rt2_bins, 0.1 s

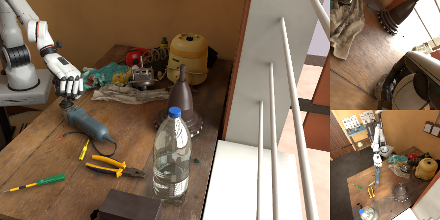R 373 -487 825, -15 -23 -96, 86 -50 -1, 0, tips 24 56 154, 26 77 157, 9 61 96, -14 58 86, -31 58 77. Base. Camera 590 -1586 1511, 14 81 -56, 99 -15 3

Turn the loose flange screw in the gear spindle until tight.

0 128 128 128 128 128 128 255 128 127 128 128 128 128 128 128 128 128 128 128 128 128 128 128 128 128
